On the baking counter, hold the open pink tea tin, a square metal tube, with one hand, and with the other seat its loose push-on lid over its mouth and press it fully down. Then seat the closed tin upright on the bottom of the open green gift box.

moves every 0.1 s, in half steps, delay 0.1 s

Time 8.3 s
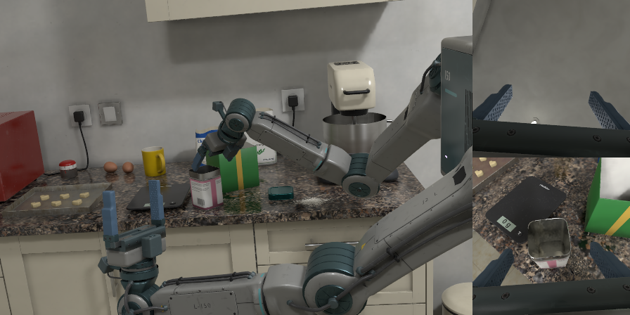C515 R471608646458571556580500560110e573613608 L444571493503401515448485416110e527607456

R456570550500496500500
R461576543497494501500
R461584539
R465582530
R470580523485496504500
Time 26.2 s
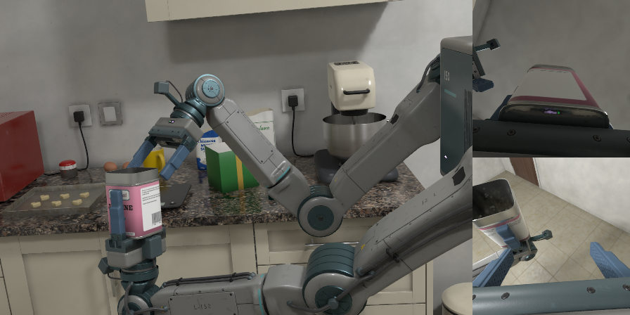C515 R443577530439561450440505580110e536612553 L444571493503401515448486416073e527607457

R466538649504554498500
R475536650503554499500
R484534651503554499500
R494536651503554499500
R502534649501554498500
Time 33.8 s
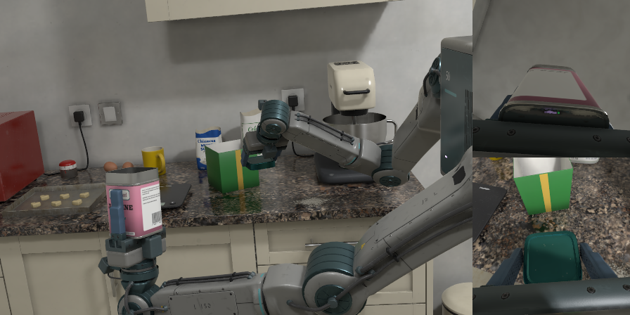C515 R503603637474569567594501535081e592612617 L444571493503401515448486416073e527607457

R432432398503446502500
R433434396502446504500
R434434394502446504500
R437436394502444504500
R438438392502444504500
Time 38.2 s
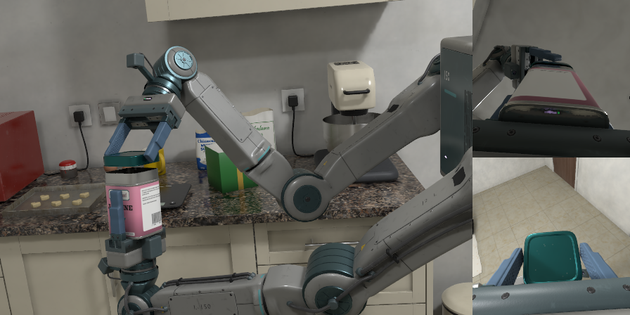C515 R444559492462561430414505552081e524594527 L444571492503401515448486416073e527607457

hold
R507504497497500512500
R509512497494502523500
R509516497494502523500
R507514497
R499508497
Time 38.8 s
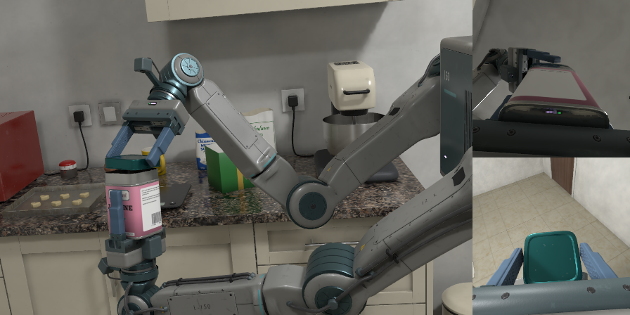C515 R444561492456555429415498552081e528600526 L444571492503401515448486416073e527607457

R493504495
R489502495
R489500495
R493500495
R497500498 L507494500499500502500
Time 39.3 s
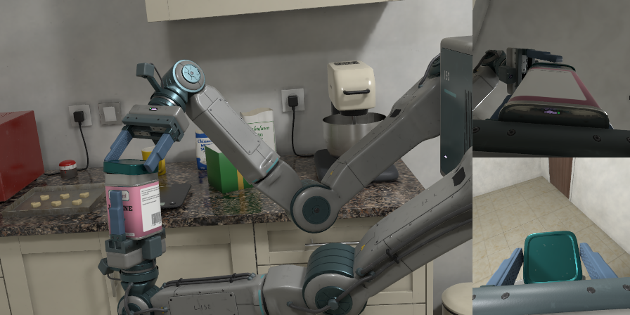C515 R443562491455555429415498552081e527599526 L443572492502401515448486416073e527607457

R499504497500500500500
R501508496501500498500
R501512496503498492500
R502514497503498488500
R502512497503498485500
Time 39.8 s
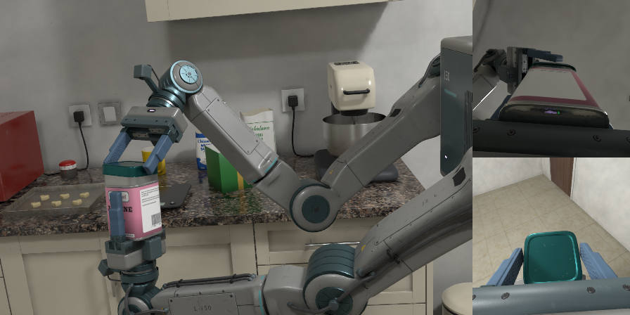C515 R443564491458557430414500551081e527599526 L443572492502401515448486415073e527607456

R504506498
R506502499502500494500
hold
hold
hold
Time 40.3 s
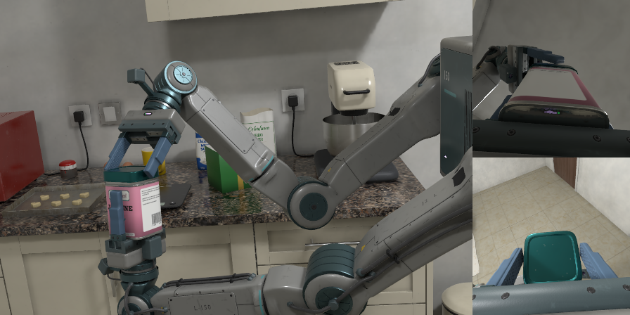C515 R443565491461560430414504551081e526598526 L444572492503401515448486416073e527607456

hold
R502508497
R501518496
R502528494
R502534494
R500534493
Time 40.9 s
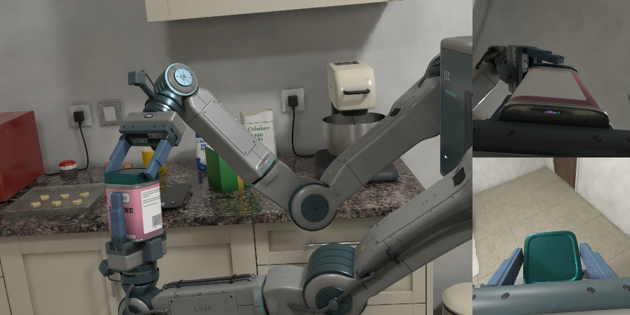C515 R443567491461560430414504551081e527599526 L444573492502401515448486416073e527607456

R500534493
hold
R501526496502500497500
hold
hold
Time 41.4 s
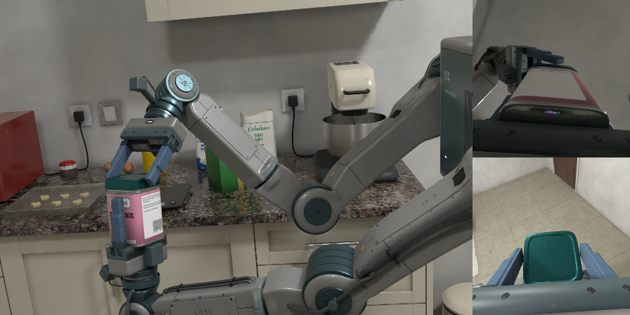C515 R443569490461559429414504551081e528600526 L444575492502401515448486415073e527607456

R501506498
R500490500
R502478501
R503474502
R503478502
hold
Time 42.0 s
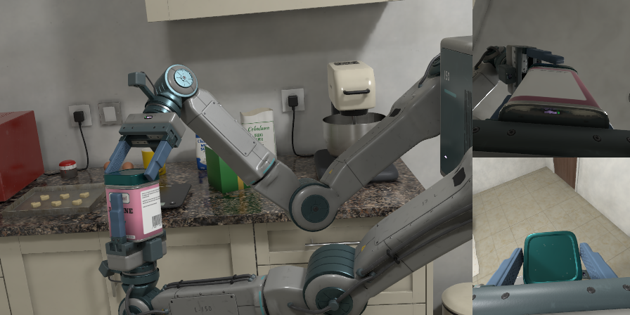C515 R443566491461560430414504551081e527598526 L444572492502401514448487415073e528607457

hold
hold
hold
L506498499499500502537
hold
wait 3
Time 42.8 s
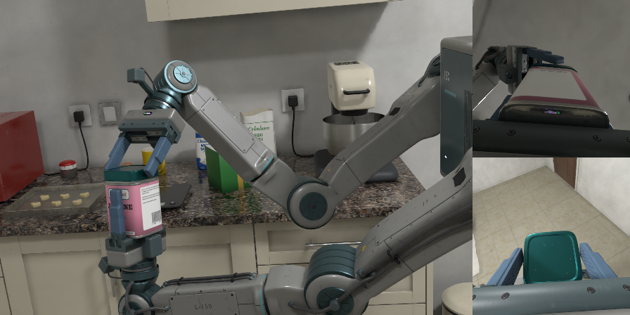C515 R443565491462560430414504551081e526597526 L444571492502401514448487415079e528608457

hold
hold
hold
R494492505 L513498495
R478486519 L526500486
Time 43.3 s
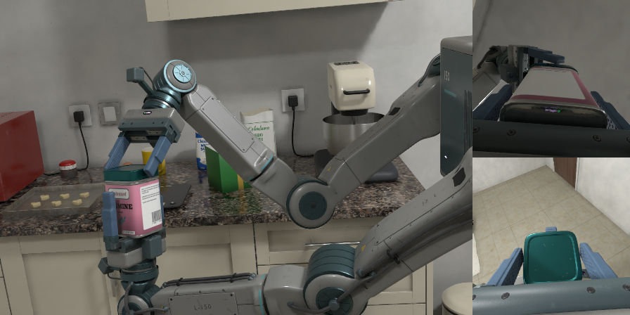C515 R443565491462560430414505551081e526597526 L444571492503401515448486416110e528607457

R465480544500506500500 L545506470
R462478581500514500500 L560512454
R476482612502526501500 L566518439
R498486637502538501500 L562522431
R518492651502544501500 L551524426
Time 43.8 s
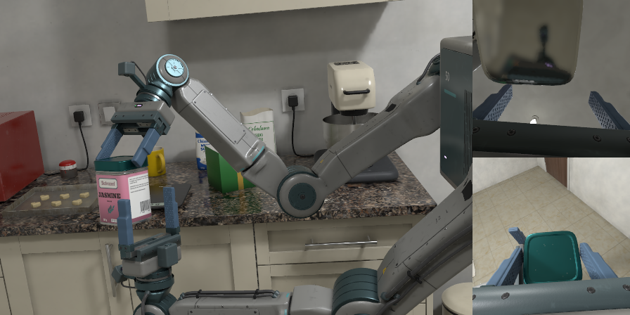C515 R437562506455561435420504560081e523595538 L453574484502401515448486416110e540621453

R531496657503548499500 L537528421
R534500659503550499500 L528528424
R534500659504550498500 L518524435
R535502657504550498500 L513516453
R537500659503550499500
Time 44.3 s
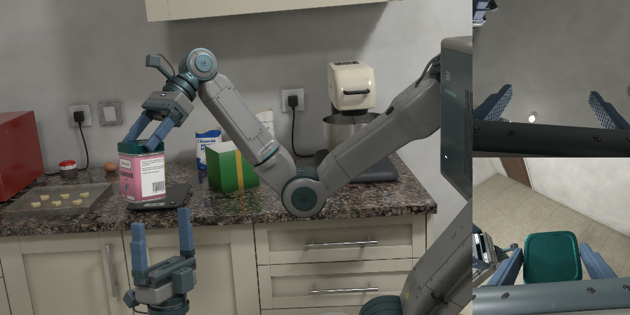C515 R442562534438562452441504581081e527601553 L458579471502401515448486416110e546627447

R539500660503550499500 L506502487
R539498660503550499500
R540500661501550498500
R539500660502550497500
R541500659502550497500
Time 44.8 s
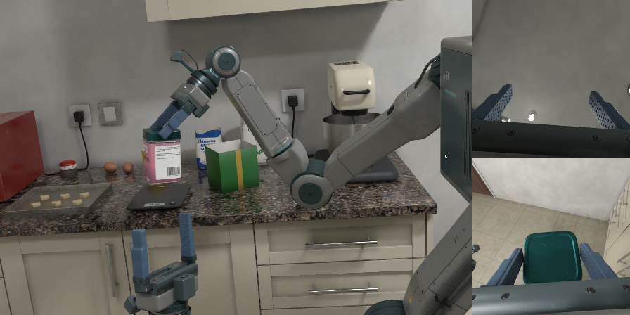C515 R449563568426564479475503597081e538604580 L459580469503401515448486416110e547628444

R541498659502550497500
R541498659503552499500
R541498659503552499500
R544500659501550498500
R544498659501550498500 L502496497
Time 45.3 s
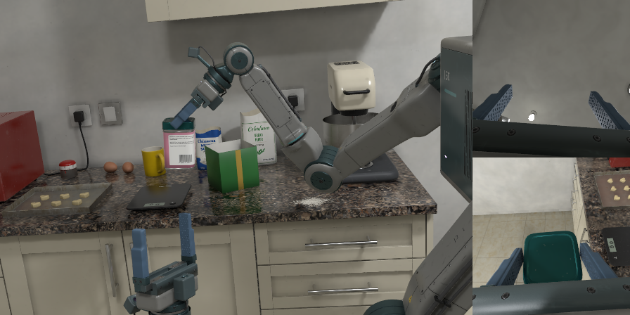C515 R456564597424565503505502600081e548603598 L459580469503401515448486416110e547628444

R544498659502550497500
R544498659502550497500
R547496658502550497500
R548498656499550497500
R548498656499552497500
